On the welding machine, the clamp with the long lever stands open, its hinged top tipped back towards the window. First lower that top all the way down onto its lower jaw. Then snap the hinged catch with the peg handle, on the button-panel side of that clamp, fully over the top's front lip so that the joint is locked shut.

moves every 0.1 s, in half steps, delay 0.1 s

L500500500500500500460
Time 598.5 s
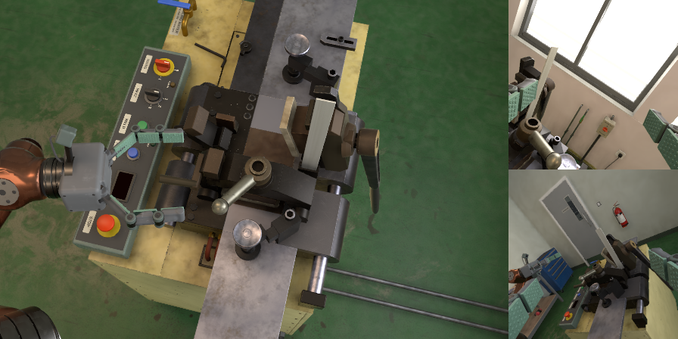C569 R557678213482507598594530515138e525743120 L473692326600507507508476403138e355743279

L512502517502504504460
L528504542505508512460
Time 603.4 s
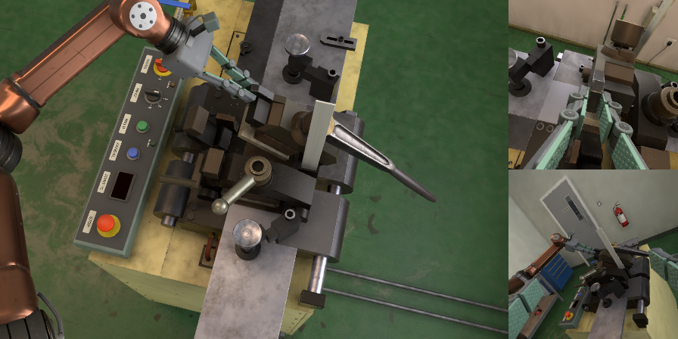C569 R556678213482507598594530515138e525743120 L493734386566573484477500403016e384701341

L476578504504500524500
L490562501506500520500
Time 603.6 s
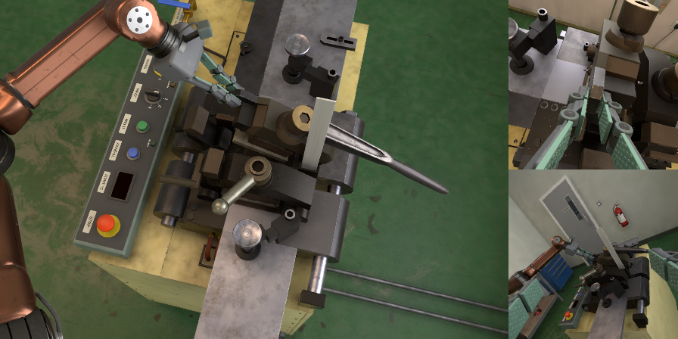C569 R555678213482507598594530515138e525743120 L488740387561577485476500403016e383701341

L500552498510496521500
L512536495507498513500
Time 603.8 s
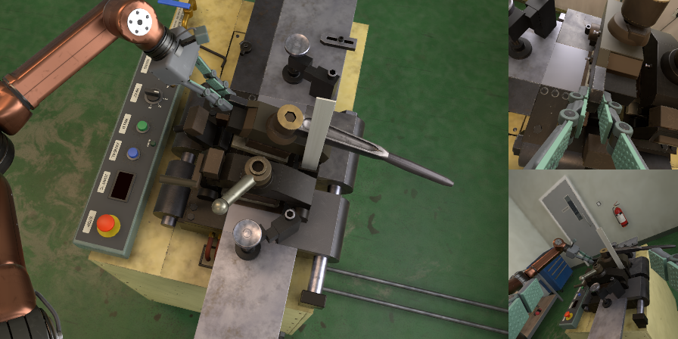C569 R555677214482507598594530515138e525743120 L483749388555582485475498403016e382700341

L518526494507498509500
L521518492
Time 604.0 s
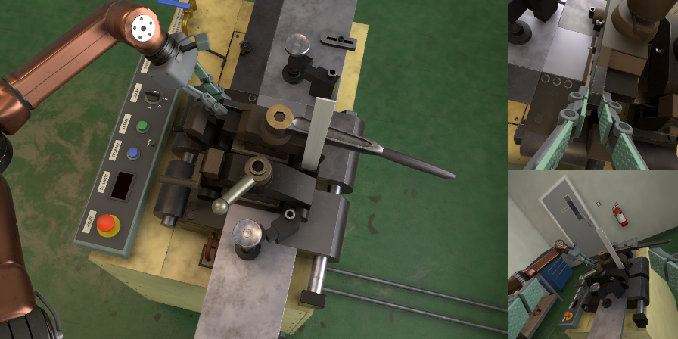C569 R555678214482507598594530515138e525743120 L481753389551584485475498403016e383700341

L521512492504498502500
L514506495
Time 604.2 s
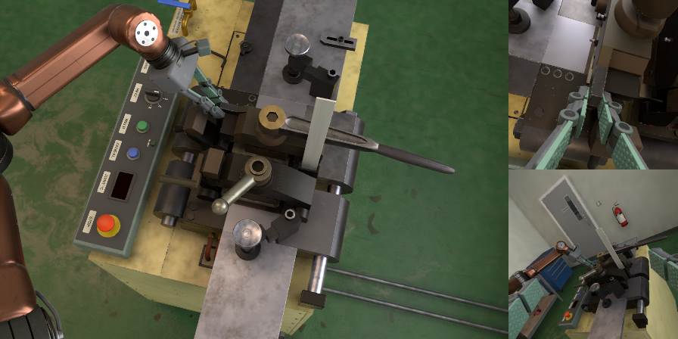C569 R556678214482507598594530515138e525743120 L480757389550586486475498403016e382701341

L506506497
L504508498
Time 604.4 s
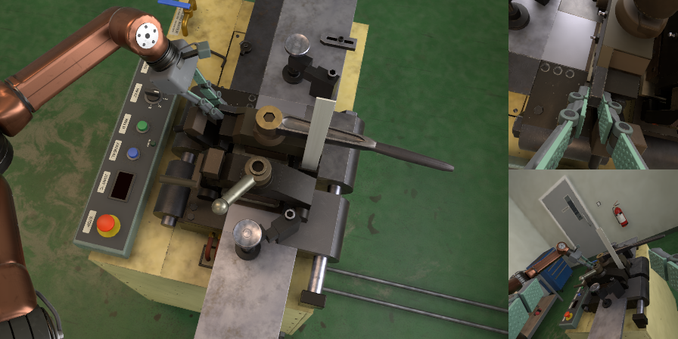C569 R556678213482507598594530515138e524743119 L480758389549586486475498403016e383701341

L504508498
hold
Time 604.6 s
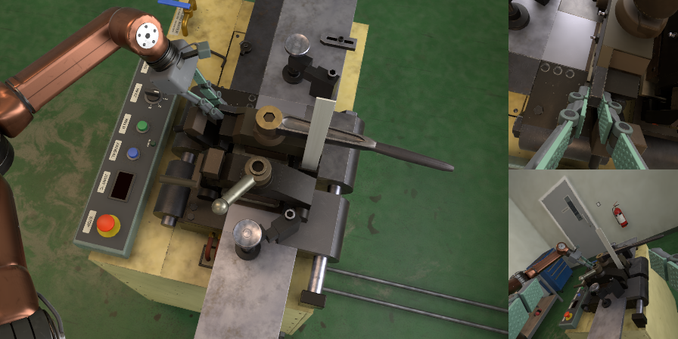C569 R556678213482507598594530515138e524743119 L480758389549586486475498403016e383701341

L504508498
L502508498
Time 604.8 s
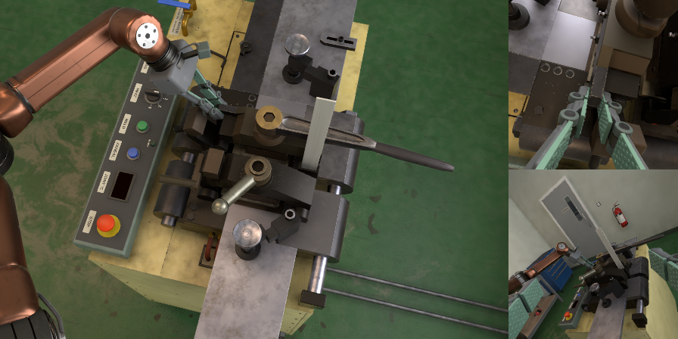C569 R556678213482507598594530515138e524743120 L480758389549586486475498403015e382701341

hold
hold
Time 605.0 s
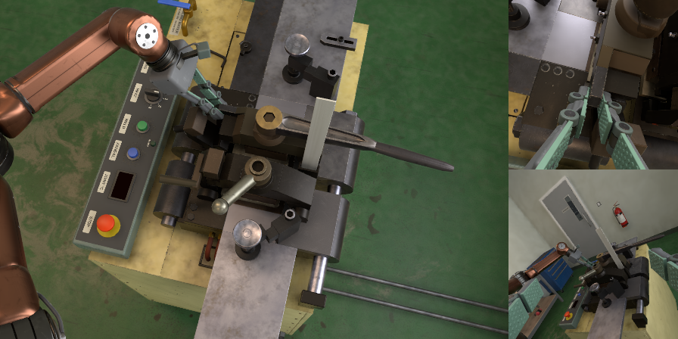C569 R556678213482507598594530515138e525743120 L480758389550586486475499403015e382701340

L500504498502498500524
L498498498
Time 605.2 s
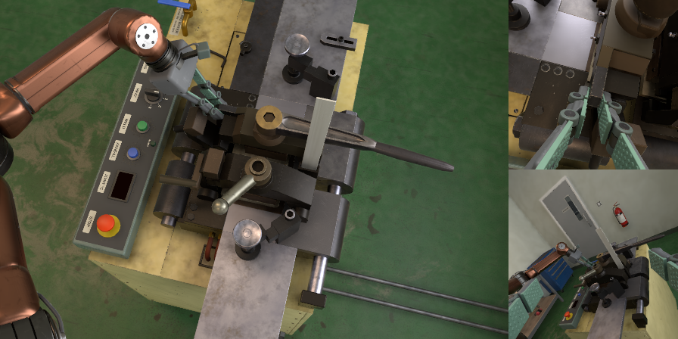C569 R556678213482507598594530515138e525743120 L480758389550586486475499403016e382701340

L494478501502498498500
L486454503502498496500
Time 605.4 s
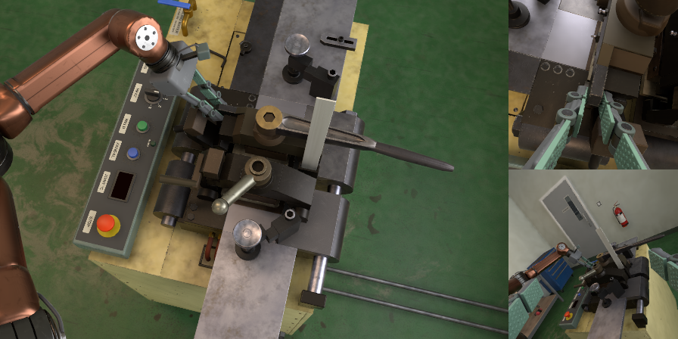C569 R557678214482507598594530515138e525743120 L479758389550586487476499403027e381701340

L470436505499500490500
L452430504496500480500
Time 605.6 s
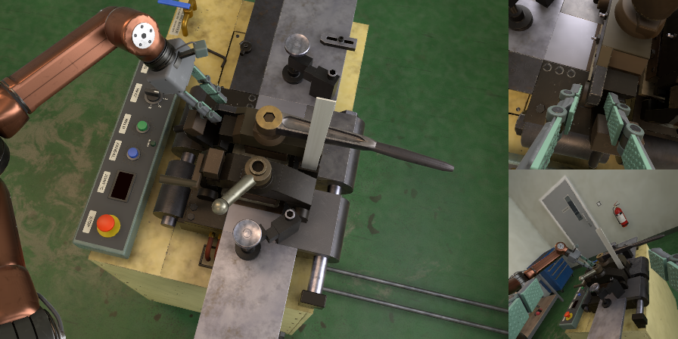C569 R557678213482507598594530515138e525743120 L478754390551585488476500403040e379699339

L428446502494500474500
L411472496494500472500
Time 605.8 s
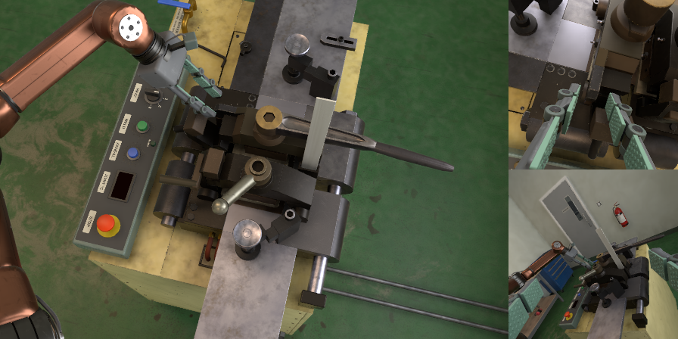C569 R557678213482507598594530515138e525743120 L473747390556582487476500403040e374701336

L407516490491500471500
L412554486491500471500
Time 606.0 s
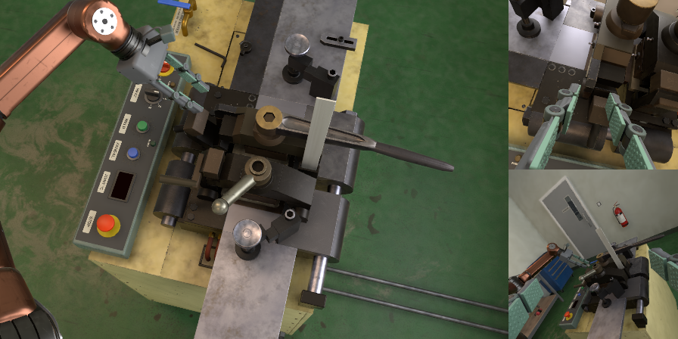C569 R556678213482507598594530515138e525743120 L465745390563576485477500403040e368705331

L432588484491500469500
L453602486493500468500e497604442
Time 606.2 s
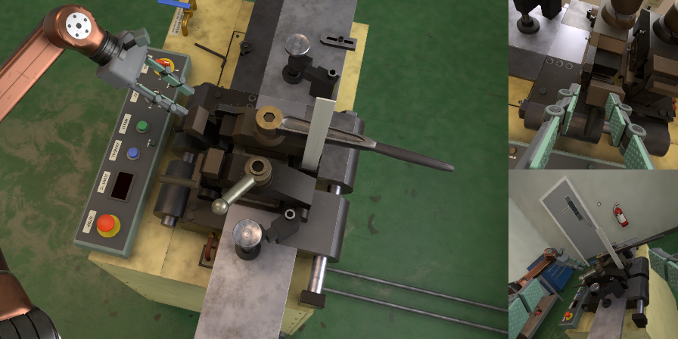C569 R557678213482507598594530515138e525743120 L459749389568571484477500403040e366709328

L477606490493500470500e520600456
L495602492494500474500e535588469
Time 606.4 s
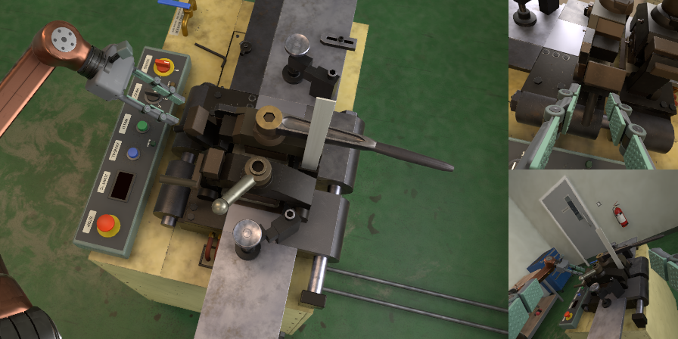C569 R556678213482507598594530515138e525743120 L454760387576562482477500403040e366723320

L507586493494500480500
L513568493497500486460
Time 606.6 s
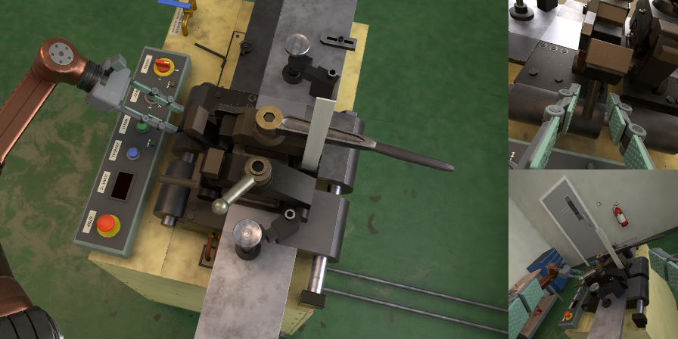C569 R557678213482507598594530515138e525743120 L454769387581555480477500403040e370730318

L510540497
L506522497
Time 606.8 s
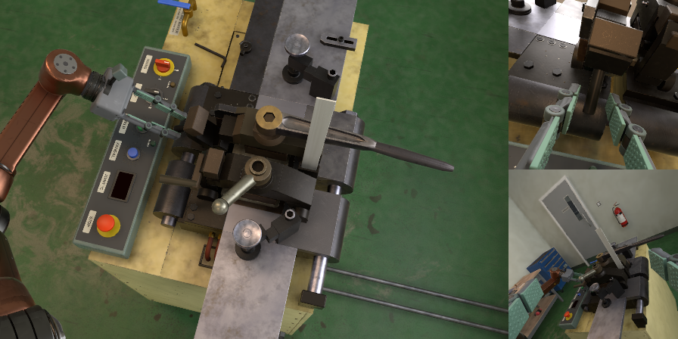C569 R557678213482507598594530515138e525743120 L455775386583551480476500403037e372733317

hold
hold
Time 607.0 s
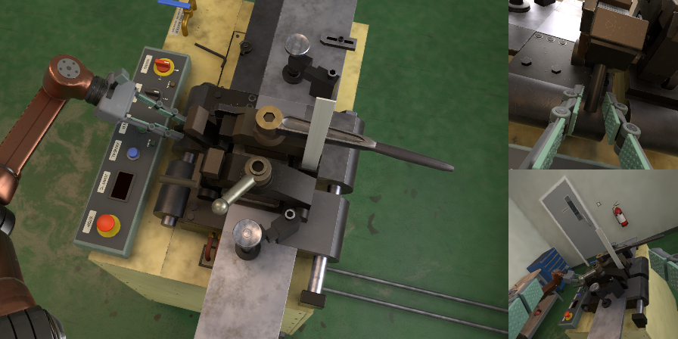C569 R557678213482507598594530515138e524743120 L455776386584551480476500403021e372734317

hold
hold
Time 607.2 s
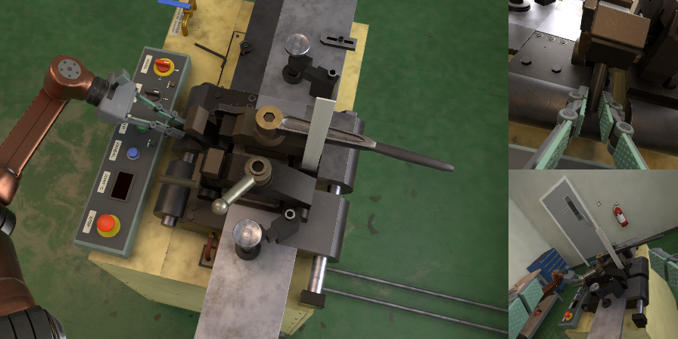C569 R557678213482507598594530515138e524743120 L455777386584551480477500403017e372734317

hold
L502488498500500504500
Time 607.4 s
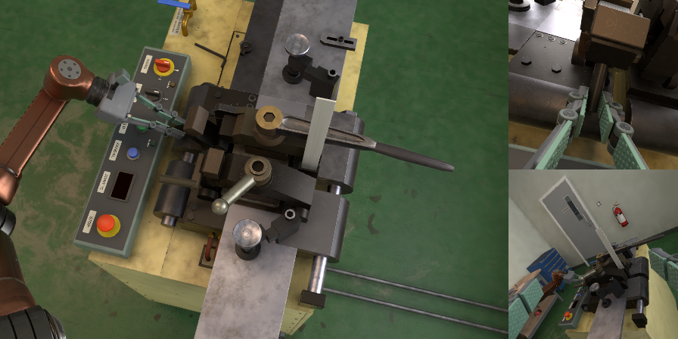C569 R557678213482507598594530515138e524743120 L455777386584551480477500403017e372734317

L504474498501500508500
L512456495503500512500
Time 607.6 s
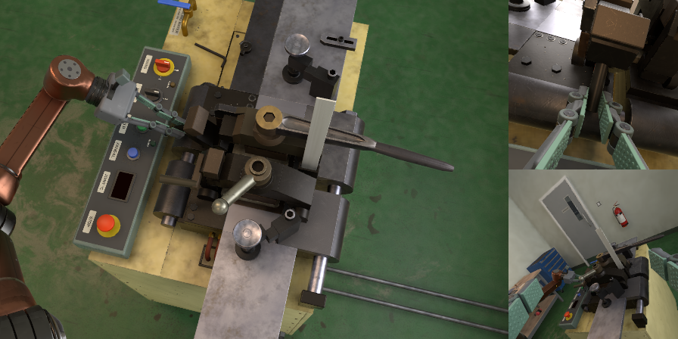C569 R557678213482507598594530515138e524743120 L455776386583552480477500403017e371733317

L518440494503500514500
L527432492503500510500
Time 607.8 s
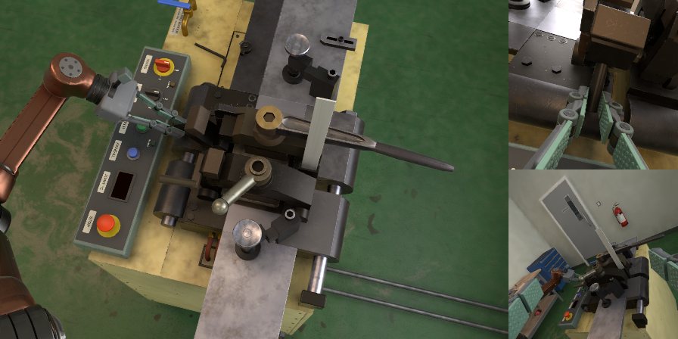C569 R556678214482507598594530515138e525743120 L456774386579558481477500403017e369728319

L533432489501500508500
L537442489501502510500
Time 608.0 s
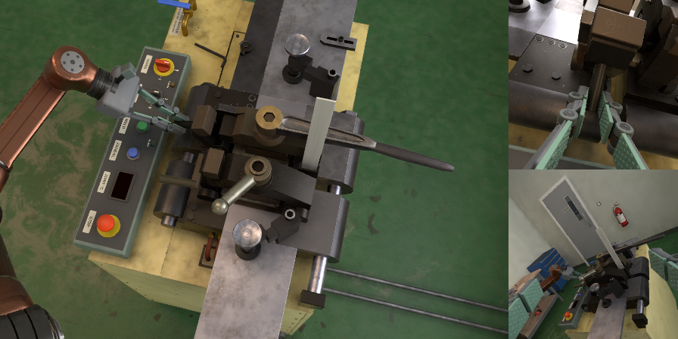C569 R556678213482507598594530515138e525743120 L458768386577561482477500403017e367725320

L537448489501502510500
L539454489
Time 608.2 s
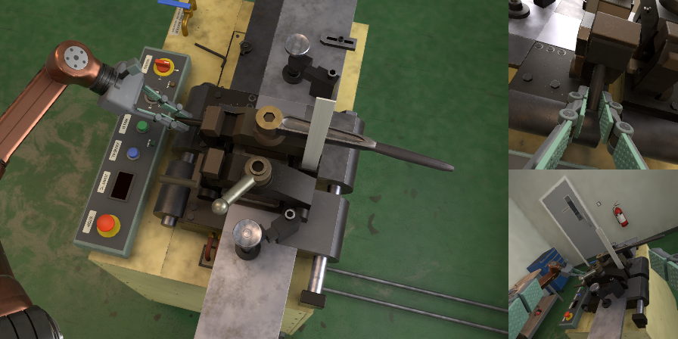C569 R556678213482507598594530515138e524743120 L461764385574564482477500403017e367721322

L537458489
L535460491
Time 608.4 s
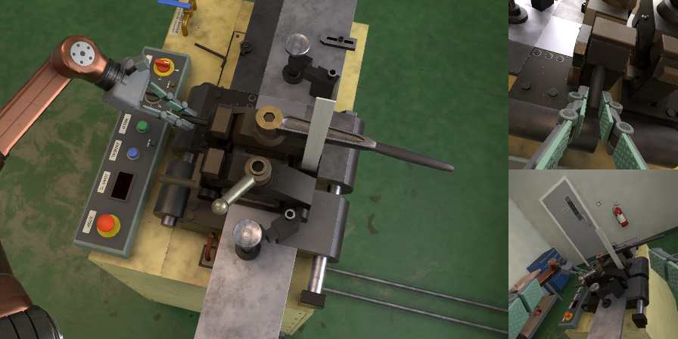C569 R556678213482507598594530515138e525743120 L463761384572567483477500403017e367719324

L541454488
L541452488
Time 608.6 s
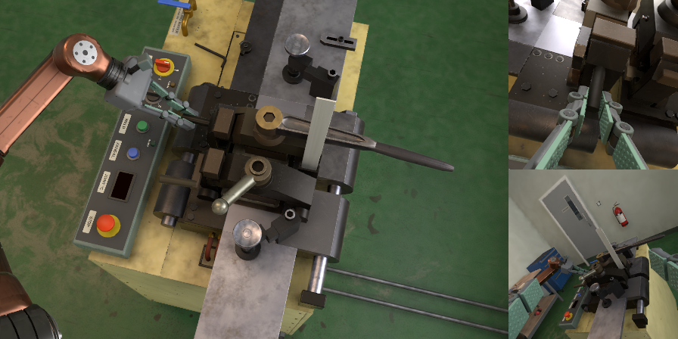C569 R556678215482507598594530515138e525743120 L463761384571569483477499403017e367718324

L537456489
L539456489
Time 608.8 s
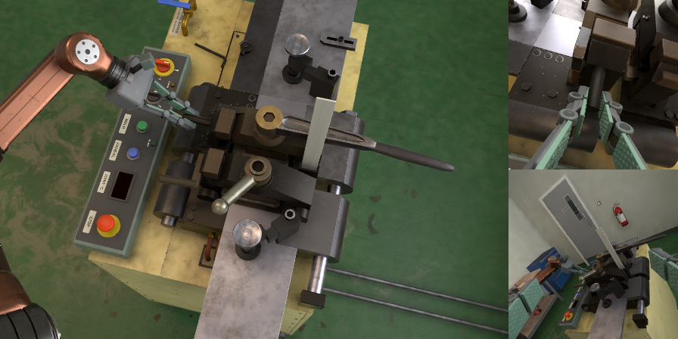C569 R556678215482507598594530515138e525743120 L464760384570570483477499403017e367717325

hold
hold
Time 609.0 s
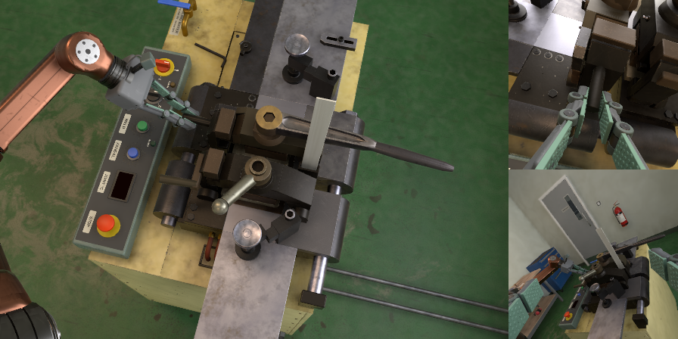C569 R556678214482507598594530515138e525743120 L464760384570570483477499403017e367717325

L523476492
L508492497501502486540
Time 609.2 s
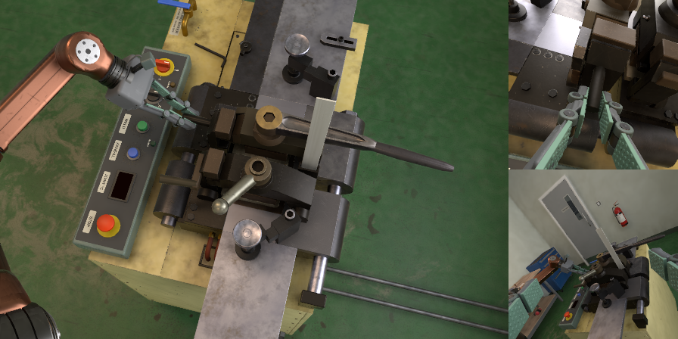C569 R556678214482507598594530515138e525743120 L464760384569570483477498403017e367717325

L504498498501502486540
L492506501499500492540
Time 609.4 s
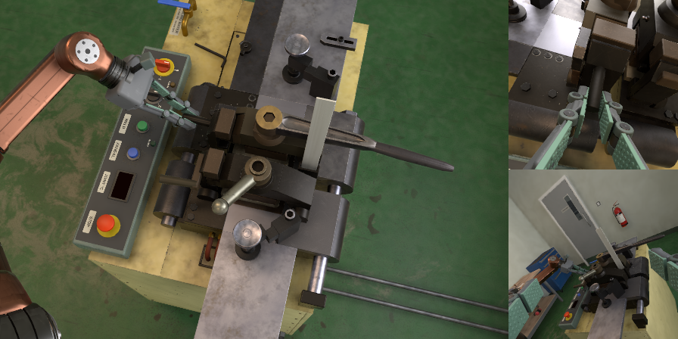C569 R556678213482507598594530515138e524743119 L466758384572567482476500403021e368719325

L468500507497498494540
L455476512497498494539
